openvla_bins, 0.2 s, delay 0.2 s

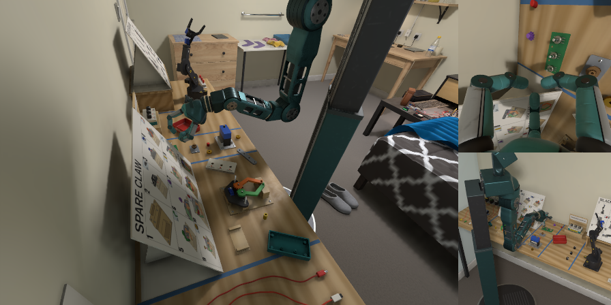R -195 -60 782, -62 73 26, 77 54 33, 24, tips 0 -20 136, 18 10 137, -17 10 136. Base. Camera 565, 5 -77 -64

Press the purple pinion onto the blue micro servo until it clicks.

100 131 137 131 176 112 41 128 128 128 128 128 128 128 128 128 128 128 128
